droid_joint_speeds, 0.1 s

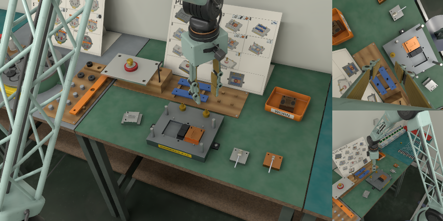R joints 12 34 110 -1 35 -62, 728 -148 884, 1 -1 -100, -78 62 -2, 58. Torso joints 34. Base. Camera -55 -458 1672, 60 36 -72, 44 -90 -9

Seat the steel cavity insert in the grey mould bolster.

[-0.27, -0.13, 0.31, 0.00, -0.17, 0.75, 0.67, 0.000, 0.000, 0.000, 0.00]
